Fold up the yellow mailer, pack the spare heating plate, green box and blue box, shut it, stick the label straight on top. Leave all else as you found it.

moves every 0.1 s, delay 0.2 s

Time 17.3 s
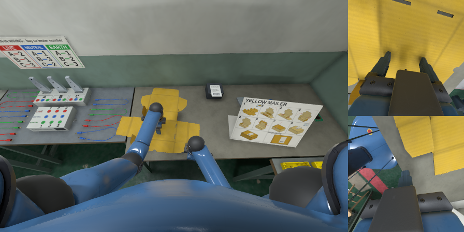C559 R528707306500600504528496596000e559650230 L468715358500600499490499400080e451644281

R536500507498522500500 L500505500
R533501509498523500500 L502505499
R523502511499524500500 L508505499
R513502513499524499500 L516505498
R508502513499524499500 L524505497
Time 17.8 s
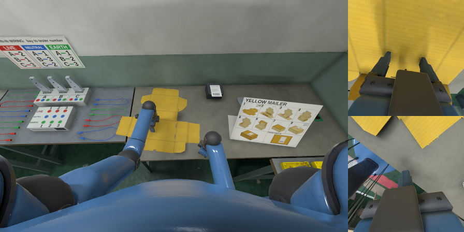C559 R546707311499600500565500576000e553651232 L463716360500600500489500401080e451644283

R506502512500524500500 L531506496500499500500
R504502512500524500500 L535505493500497500500
R501500500500499500500 L500500501500500500500
hold
L500500501
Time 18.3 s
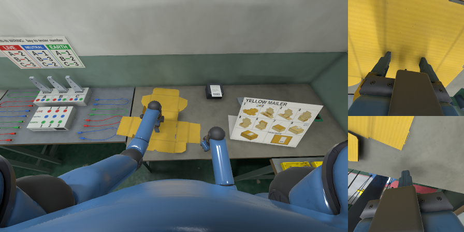C559 R549708316500600500590500543000e553652236 L470716360500600500490500401080e453644283

hold
R500500500
hold
R489503503500509500500 L501501500
R474507507500520500500 L501503500
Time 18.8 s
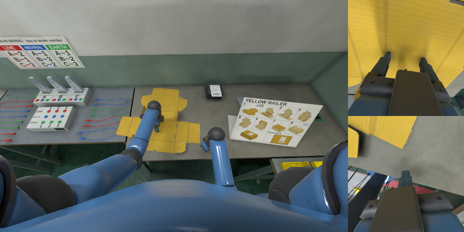C559 R549708315500600500585500552000e553652235 L470716360500600500490500401080e453643283

R465509510500526500500 L500505500
R462509511500528500500 L500507500500500500500
R462509511500529501500
R463510510500529501500 L500508500
R469508508500520501500
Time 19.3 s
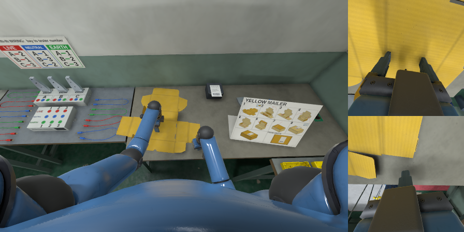C559 R533712319501600500599499514000e554652244 L470716360500600500490500401080e453643284

R479505505500508501500
R487503503
R491500503
R493495502
R494490502
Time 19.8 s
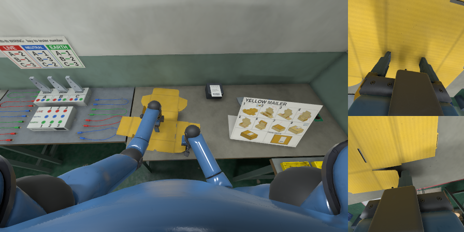C559 R521715322500600500599500490000e552653249 L470716361500600500490500401080e453643284

R493486502499500500500
R490484503
R487485503
R484485503
R482488504
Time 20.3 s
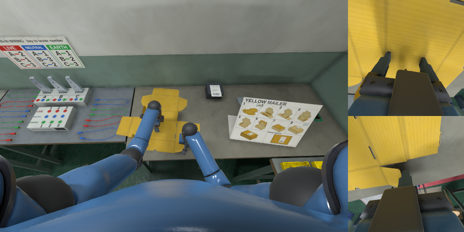C559 R516708322500600500599500490000e551652251 L470716361500600500490500401080e453643284

R479492504
R476497504
R474501504
R472504505
R472506504
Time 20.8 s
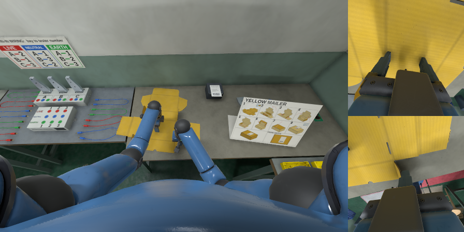C559 R506703323500600500599500490000e547652257 L470716361500600500490500401080e453643284

R474511504
R476517504
R482520503
R489519503 L500507500500500500460
R495515502 L491497498500500500460
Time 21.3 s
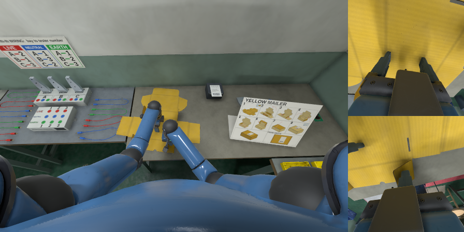C559 R492709325500600500599500490000e541651263 L470716360500600500490500401080e453643284

R497510501 L479482497500500500460
R499506501 L466475497
R499504500 L456481495
R499505500 L450489493500500500460
L449492492500500501460
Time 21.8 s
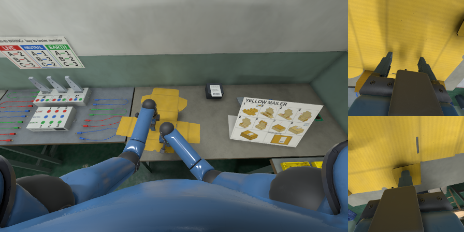C559 R489714325500600499599500490000e539650263 L459709358500600500490500401057e448646279

L450494487499500501460
L452495482
L457495474
L463496466
L473497459
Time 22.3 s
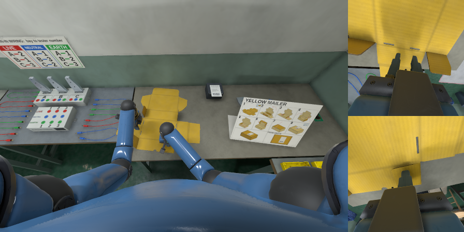C559 R489714325500600500599500490000e540650263 L433705351500600500490500401017e441649270

L485497454
L502498465
L518499484
L527501497
L528503499
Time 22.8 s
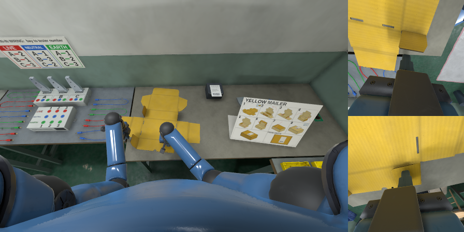C559 R489714325500600500599500490000e540650264 L425703331500600500490500401000e443652253

L527505498
L527507497
L526512498
R499504500 L523517499
R510494499500496500500 L517520499
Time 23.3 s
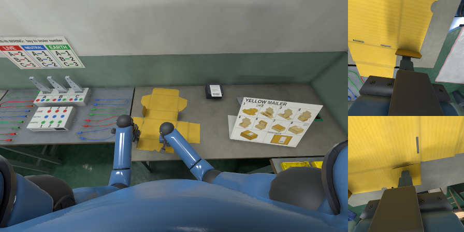C559 R489714325500600500599500490000e539650263 L441705329499600500490500401000e444652250

R525481498500491500500 L511520499
R531478495500483500500 L506515499
R529485491500474500500 L503509499
R525493487500469500500 L501505499
R521498484500468500500 L501505500
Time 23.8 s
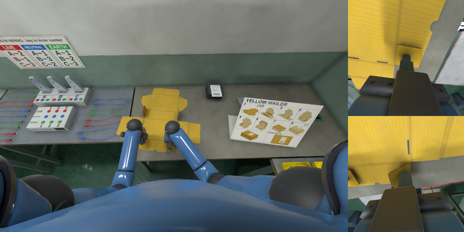C559 R499708323500600500600500509000e546652256 L448714328499600500490500401000e445652248

R515501482501468499500 L501497502
R509501480502468498500 L501485505
R503501478502467498500 L506478512
R498501476502467499500 L512480516
R493500479502468499500 L517486519
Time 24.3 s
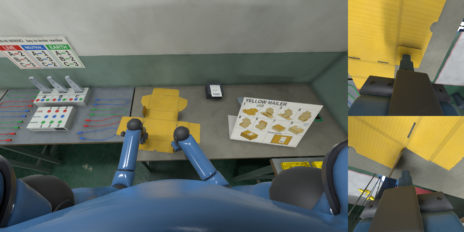C559 R508707313500600502576498565000e554652245 L448710330500600500490500401000e445652251

R489500486502468499500 L520492521500500500540
R484501495502468498500 L522498522500500500540
R480500502501469498500 L522500522500500499540
R484500504500479499500 L521502522500500499540
R492500502500491500500 L521504521500500500540
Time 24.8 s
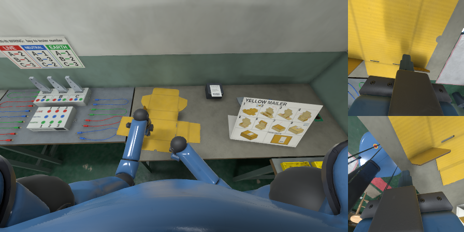C559 R502707306501600507524493597000e555652245 L458705341499600500490500401000e447650264

L521506520501500500540
L521508520501500500540
R501500499500500500500 L517513516500500500540
L511519511500500500526
L505517505
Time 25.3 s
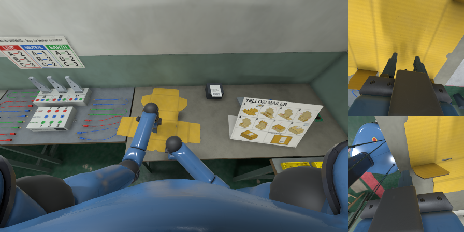C559 R498707307500600507510493599000e554652246 L470709353499600500489500401061e452646276

L502508502
L500502500
L500500500
hold
hold
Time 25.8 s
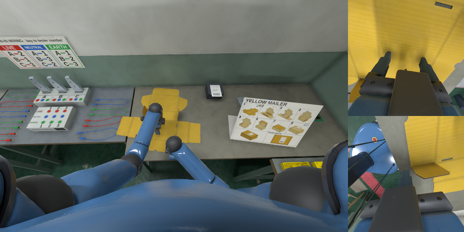C559 R499707306500600507510493599000e554652246 L472714355499600500489500401079e453646278

hold
hold
hold
R499500500 L499500499
hold
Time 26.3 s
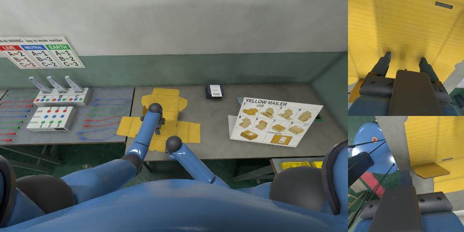C559 R499707306500600507510493599000e554652246 L472714355499600500489500401079e453646278

L499500500
hold
hold
R500496508 L500505500
R501492516 L499509500
R501486519500500502500 L499508501
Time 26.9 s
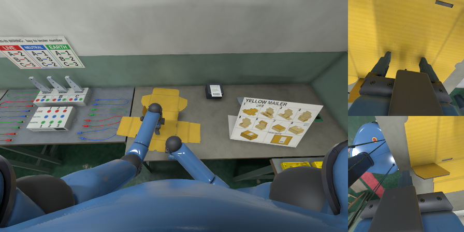C559 R498706308500600507510493599000e553652247 L472715355499600500489500401079e453646278

R501481520501500504500 L499507501
R502481525501499505500
R503483530501499506500
R503487535501500508500
R503492538501500509500
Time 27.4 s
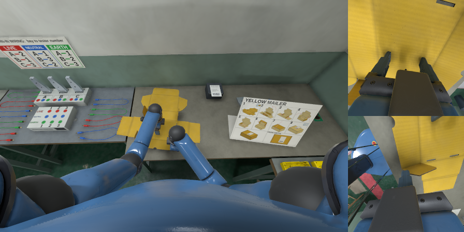C559 R499697320493600507510494599000e549652253 L471716356500600500489500401079e453645280

R503499537500500508500
R503504535498500507500 L499504501500499500460
R503508531497500506500 L500488499502499500460
R503510525497500505500 L500469497504500500460
R502506513498500503500 L501457495504500500460
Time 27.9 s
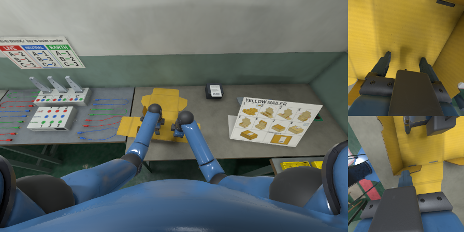C559 R501696337478598504510498599000e546651262 L472714355500600501490501401077e453646277

R501502503 L502455492504500500471
L504461483504500499500
L506469473504500499500
L508483464503500500500
L508497460501500500490
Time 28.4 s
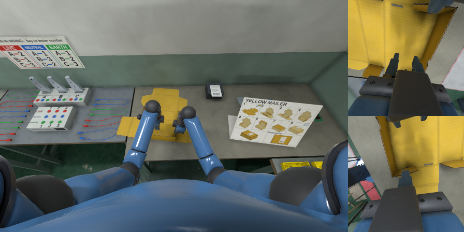C559 R502698340476597502510500599000e545651266 L473693347501600510490510401033e451650266

L506516468495500501500
L504529481489500501476
L503523492491500500500
L501509499496500500500
hold
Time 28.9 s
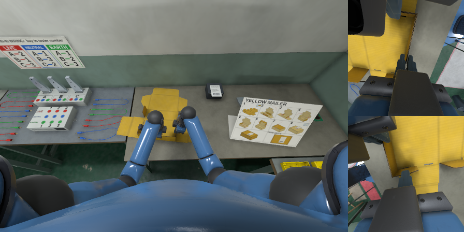C559 R502698341476597502510500599000e545651266 L476700334500600501490501401002e450651259

R500499502500500499540 L500505500
R501489512502500495540 L500506500
R503479525505500491540 L500507500
R505484538505501491540 L500508500
R505495548504501492540 L500509500
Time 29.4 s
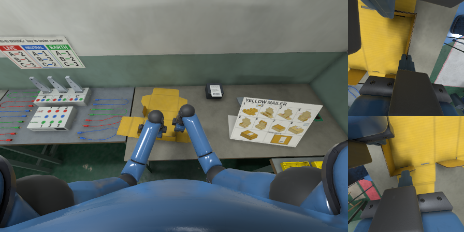C559 R502693346483598506510496599000e543649270 L476700334500600501490500401002e450651260

R506501553504501492540
R506501553504501492540
R506501552504501493540
R505501547504500493540
R503500530
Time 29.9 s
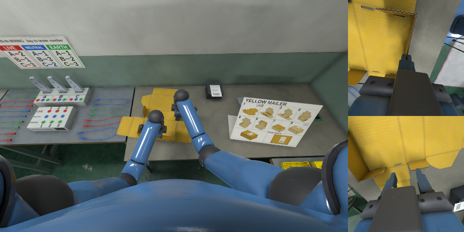C559 R505692373497599513510487599068e536640291 L476700334500600500490500401002e450651260

R501500513
L500510500
hold
hold
hold
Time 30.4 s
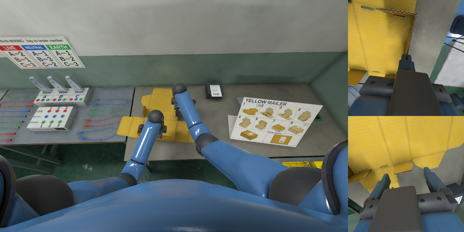C559 R506692381501599515510485598093e534636297 L476700334500600500490500401002e450651260

hold
hold
R500502502
R500502503
hold
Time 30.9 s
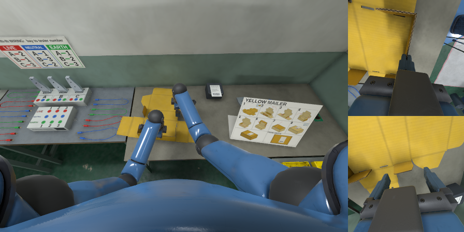C559 R506692381501599516510484598093e534636297 L476700334500600500490500401002e450651260

hold
hold
R500517501499500499500
R500534500498500500500
R500540500497500500500
R500535499
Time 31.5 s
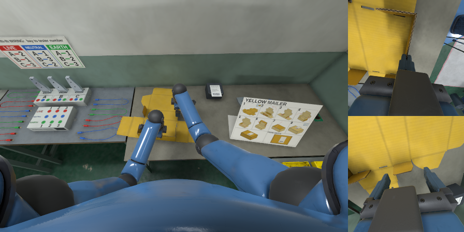C559 R506697381502599515509485598093e533635298 L476700334500600500490500401002e450651260

R499516493499500500500
R499497487
R498485483499500501500
R498481481498500501500
R498483477496500500500
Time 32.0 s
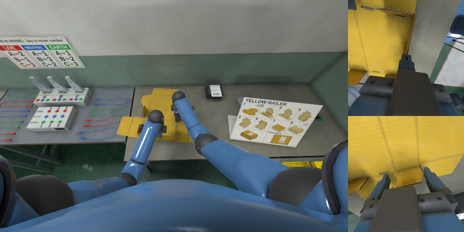C559 R506706376501599512510488599094e534638295 L476700334500600500490500401002e450651260

R497487473494500500500
R497492468492500500500
R497498465492500500500
R498504466492500500500
R498509468491499500500
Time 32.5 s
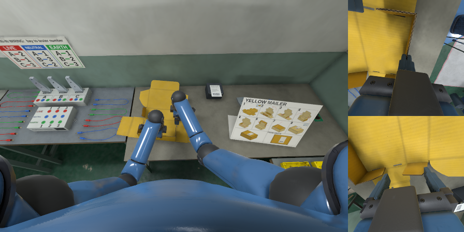C559 R504695364500600508510492599094e536643286 L476700334500600500490500401002e450651260

R498513471
R498517476
R499518486
R500518494495500501490
R501517498
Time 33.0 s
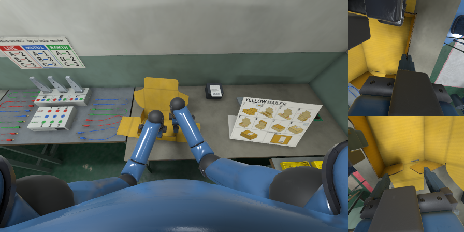C559 R503696351500600504510496599093e538647278 L476700335500600501490501401002e450651261

hold
R502516501
R502514502
hold
hold
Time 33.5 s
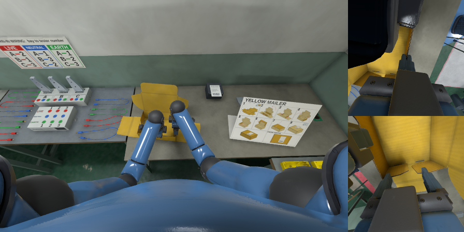C559 R502697349499600503510497599082e538647277 L476700335500600501490501401002e450651261

R502515501493500500492
R501516499490501500485
R502514500491501500500
R502513501492500501500
R502513501494500501500
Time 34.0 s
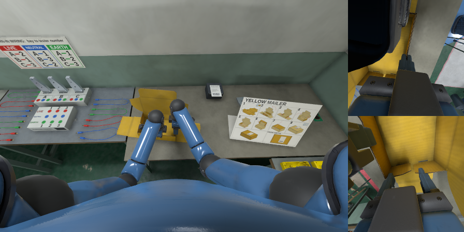C559 R502699347499600493510507599066e537646280 L476700335500600501490501401002e450651261

R502512502496501500500
hold
R502512503
hold
hold
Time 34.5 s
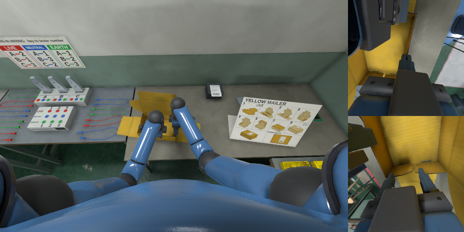C559 R502699347498599488510512599066e537645283 L476700335500600501490501401002e450651261

L500502504499500500500
hold
R502512503
hold
L500501503
hold
L500501503499500500500
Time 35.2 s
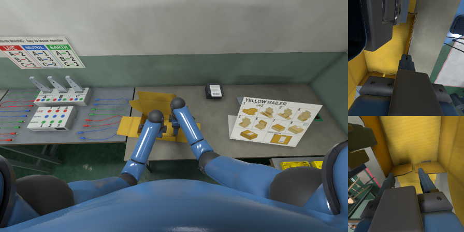C559 R502699347498599488510512599065e537645282 L476700335500600501490500401002e450651261

hold
hold
L500501503500500500514
hold
hold
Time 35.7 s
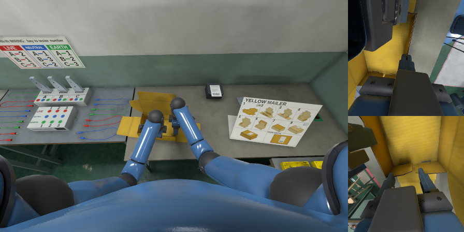C559 R502699347498599488510512599065e537645282 L476700334500600500490500401002e450651260

L500501503499500500500
hold
hold
L495495503500499500500
L485482503500497500500
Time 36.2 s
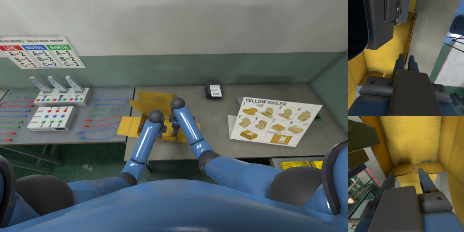C559 R502699346498599488510512599066e537645282 L476700335500600500490500401016e450651261

L472479506500492500500
L460488511499485500500
L453496513499481500500
L451498514499480500500
L451499515500479501500
